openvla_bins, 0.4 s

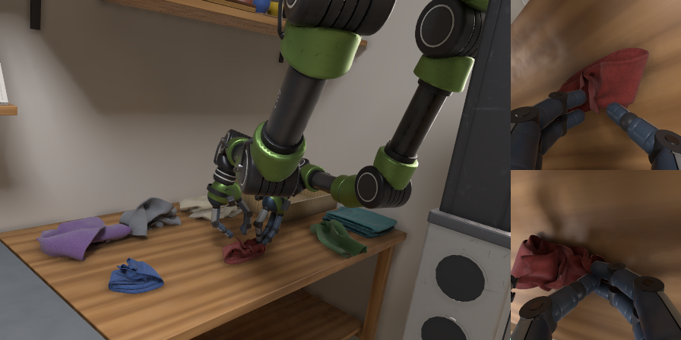R 16 199 1324, -37 93 -6, 57 28 77, 0, tips 0 -4 144, 12 3 147, -12 3 147. L -52 165 1258, 27 91 31, -94 32 -13, 21, tips 0 20 145, 12 -19 147, -12 -19 147. Base. Camera 533, 13 -96 -23

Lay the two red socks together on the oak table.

128 128 128 128 128 128 0 128 128 128 128 128 128 128 128 128 91 120 97 125 106 144 63 128 131 128 128 125 128 128 125 128 128 128 128
